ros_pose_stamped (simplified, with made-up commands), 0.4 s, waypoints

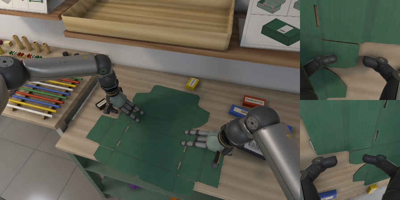R 553 -260 52, 19 27 -94, -4 96 27, 44, tips 0 -32 129, 23 102 129, 0 30 131, -23 102 129. L 627 155 10, 0 -11 -99, 4 99 -11, 44, tips 0 32 129, 23 -103 129, 0 -30 130, -23 -103 129. Base. Camera 142 -216 763, 61 27 -75, 35 -94 -6
right_pose: {position: {x: 0.5527, y: -0.2596, z: 0.0517}, orientation: {x: -0.005, y: 0.986, z: 0.137, w: 0.097}}
right_gripper: {position: 0.0437}
right_thumb: {thumb_x: 0.0000, thumb_y: -0.0319, thumb_z: 0.1286}
right_index: {index_x: 0.0230, index_y: 0.1024, index_z: 0.1290}
right_middle: {middle_x: 0.0000, middle_y: 0.0296, middle_z: 0.1307}
right_ring: {ring_x: -0.0230, ring_y: 0.1024, ring_z: 0.1289}
left_pose: {position: {x: 0.6271, y: 0.1552, z: 0.0099}, orientation: {x: 0.021, y: 0.998, z: -0.056, w: 0.000}}
left_gripper: {position: 0.0440}
left_thumb: {thumb_x: 0.0000, thumb_y: 0.0318, thumb_z: 0.1290}
left_index: {index_x: 0.0230, index_y: -0.1027, index_z: 0.1291}
left_middle: {middle_x: 0.0000, middle_y: -0.0300, middle_z: 0.1304}
left_ring: {ring_x: -0.0230, ring_y: -0.1027, ring_z: 0.1291}
base: {forward: 0.0000, left: 0.0000, turn_left: 0.000}

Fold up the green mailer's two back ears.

right_pose: {position: {x: 0.6091, y: -0.2347, z: 0.0267}, orientation: {x: 0.018, y: 0.997, z: 0.053, w: 0.053}}
right_index: {index_x: 0.0230, index_y: 0.1024, index_z: 0.1289}
right_middle: {middle_x: 0.0000, middle_y: 0.0304, middle_z: 0.1306}
right_ring: {ring_x: -0.0230, ring_y: 0.1025, ring_z: 0.1289}
left_pose: {position: {x: 0.6275, y: 0.1558, z: 0.0096}, orientation: {x: 0.021, y: 0.998, z: -0.056, w: 0.000}}
left_gripper: {position: 0.0443}
left_thumb: {thumb_x: 0.0000, thumb_y: 0.0319, thumb_z: 0.1289}
left_index: {index_x: 0.0230, index_y: -0.1030, index_z: 0.1292}
left_middle: {middle_x: 0.0000, middle_y: -0.0303, middle_z: 0.1305}
left_ring: {ring_x: -0.0230, ring_y: -0.1030, ring_z: 0.1292}
base: {forward: 0.0000, left: -0.0001, turn_left: 0.000}
